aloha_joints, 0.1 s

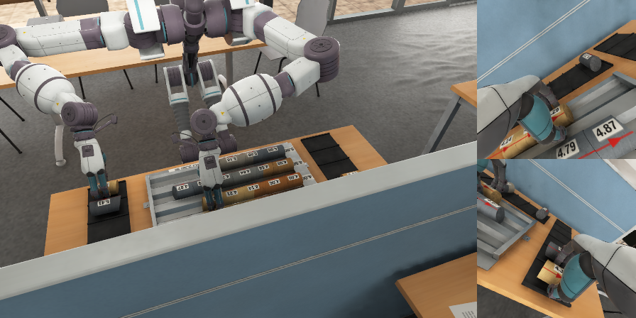R joints 107 96 -89 131 44 -48 57, 583 -452 34, 11 -2 -99, 99 -5 11, 45, tips 22 28 153, 30 93 155, 6 93 155. L joints 125 19 -104 104 44 -76 96, 757 -121 36, 10 -1 -99, -99 2 -10, 45, tips 22 -25 153, 30 -90 155, 6 -90 155. Torso joints 341. Base. Camera 1406 -232 873, -67 21 -71, 31 95 -1
[2.182, 0.324, -1.811, 1.821, 0.774, -1.331, 1.670, 0.37, 0.022, -0.025, 0.153, 0.030, -0.090, 0.155, 0.006, -0.090, 0.155, 1.869, 1.670, -1.562, 2.292, 0.769, -0.841, 1.003, 0.38, 0.022, 0.028, 0.153, 0.030, 0.093, 0.155, 0.006, 0.093, 0.155, 0.341, 0.000, 0.000, 0.000]

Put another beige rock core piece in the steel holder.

[2.184, 0.325, -1.810, 1.824, 0.773, -1.334, 1.669, 0.42, 0.021, -0.021, 0.153, 0.030, -0.092, 0.155, 0.006, -0.093, 0.154, 1.869, 1.669, -1.562, 2.292, 0.770, -0.842, 1.002, 0.23, 0.023, 0.048, 0.148, 0.030, 0.079, 0.152, 0.006, 0.085, 0.152, 0.341, 0.000, 0.000, 0.000]
